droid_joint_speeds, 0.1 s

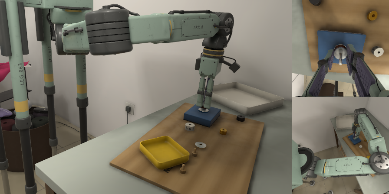R joints 32 99 -84 107 101 -93 -112, 664 184 72, 0 0 -100, 14 -99 0, 28. Torso joints 591. Base. Camera 917 -552 348, -52 78 -35, 82 58 7

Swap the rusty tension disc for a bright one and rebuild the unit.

[0.00, 0.03, 0.04, -0.01, 0.04, -0.03, 0.00, 0.86, 0.000, 0.000, 0.000, 0.00]
